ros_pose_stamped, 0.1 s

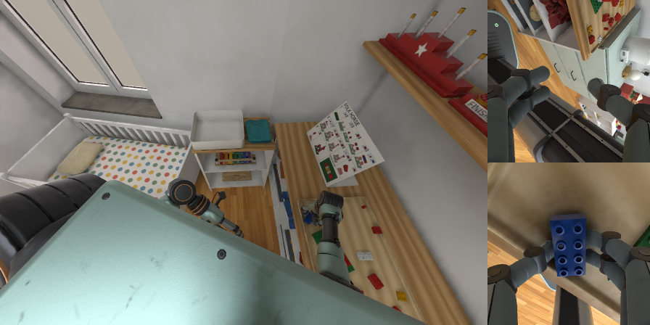R 440 -197 26, 0 0 -100, -32 -95 1, 25, tips 0 -21 145, 12 22 146, -12 22 146. L 193 94 271, -10 -73 -68, -3 -68 73, 39, tips 0 29 146, 12 -28 147, -12 -28 147. Base. Camera 116 28 868, 50 21 -84, 39 -92 0
right_pose: {position: {x: 0.4400, y: -0.1970, z: 0.0256}, orientation: {x: 0.987, y: -0.163, z: -0.002, w: 0.002}}
right_gripper: {position: 0.0255}
right_thumb: {thumb_x: 0.0000, thumb_y: -0.0207, thumb_z: 0.1445}
right_index: {index_x: 0.0115, index_y: 0.0218, index_z: 0.1460}
right_middle: {middle_x: -0.0115, middle_y: 0.0220, middle_z: 0.1458}
left_pose: {position: {x: 0.1930, y: 0.0941, z: 0.2714}, orientation: {x: 0.916, y: -0.034, z: -0.038, w: 0.397}}
left_gripper: {position: 0.0394}
left_thumb: {thumb_x: 0.0000, thumb_y: 0.0290, thumb_z: 0.1456}
left_index: {index_x: 0.0115, index_y: -0.0276, index_z: 0.1466}
left_middle: {middle_x: -0.0115, middle_y: -0.0276, middle_z: 0.1466}
base: {forward: 0.0000, left: 0.0000, turn_left: 0.000}

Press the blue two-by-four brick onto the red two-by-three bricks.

right_pose: {position: {x: 0.4277, y: -0.2129, z: 0.0634}, orientation: {x: 0.995, y: -0.102, z: -0.001, w: -0.001}}
right_gripper: {position: 0.0107}
right_thumb: {thumb_x: 0.0000, thumb_y: 0.0030, thumb_z: 0.1336}
right_index: {index_x: 0.0115, index_y: 0.0021, index_z: 0.1387}
right_middle: {middle_x: -0.0115, middle_y: 0.0025, middle_z: 0.1389}
left_pose: {position: {x: 0.1931, y: 0.0942, z: 0.2714}, orientation: {x: 0.916, y: -0.034, z: -0.038, w: 0.397}}
left_gripper: {position: 0.0392}
left_thumb: {thumb_x: 0.0000, thumb_y: 0.0289, thumb_z: 0.1459}
left_index: {index_x: 0.0115, index_y: -0.0280, index_z: 0.1458}
left_middle: {middle_x: -0.0115, middle_y: -0.0280, middle_z: 0.1458}
base: {forward: 0.0000, left: 0.0001, turn_left: 0.000}
